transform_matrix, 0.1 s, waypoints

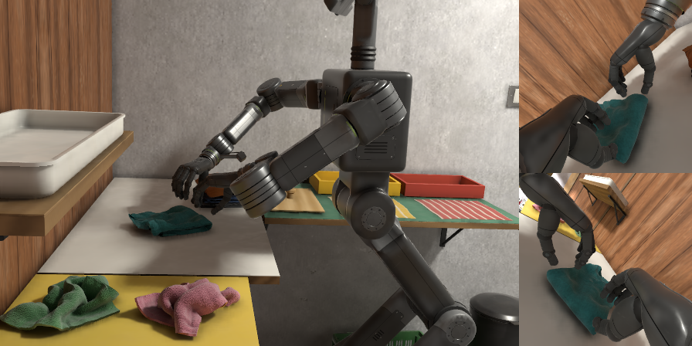R 446 -186 868, 24 35 -91, 52 74 42, 32, tips 15 23 125, 21 70 125, 4 70 125, -12 71 122, -28 73 109. L 392 -83 870, 41 -11 -91, -87 24 -43, 32, tips 15 -24 124, 21 -71 126, 4 -71 126, -12 -71 121, -27 -73 109. Base. Camera 391 1409 1283, -9 -97 -20, -100 8 5
right matrix: -0.817 0.524 0.242 0.446 0.577 0.740 0.346 -0.186 0.002 0.422 -0.907 0.868; gripper: 0.032; thumb: 0.015 0.023 0.125; index: 0.021 0.070 0.125; middle: 0.004 0.070 0.125; ring: -0.012 0.071 0.122; little: -0.028 0.073 0.109
left matrix: -0.269 -0.872 0.409 0.392 -0.963 0.244 -0.115 -0.083 0.000 -0.425 -0.905 0.870; gripper: 0.032; thumb: 0.015 -0.024 0.124; index: 0.021 -0.071 0.126; middle: 0.004 -0.071 0.126; ring: -0.012 -0.071 0.121; little: -0.027 -0.073 0.109
base: 0.000 0.000 0.000

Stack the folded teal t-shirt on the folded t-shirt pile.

right matrix: -0.822 0.517 0.240 0.450 0.570 0.746 0.344 -0.184 -0.001 0.419 -0.908 0.848; thumb: 0.015 0.023 0.124; index: 0.021 0.070 0.126; middle: 0.004 0.071 0.125
left matrix: -0.218 -0.885 0.412 0.389 -0.976 0.197 -0.092 -0.084 0.000 -0.422 -0.906 0.849; gripper: 0.031; index: 0.021 -0.070 0.126; little: -0.027 -0.072 0.109
base: 0.000 0.000 0.001
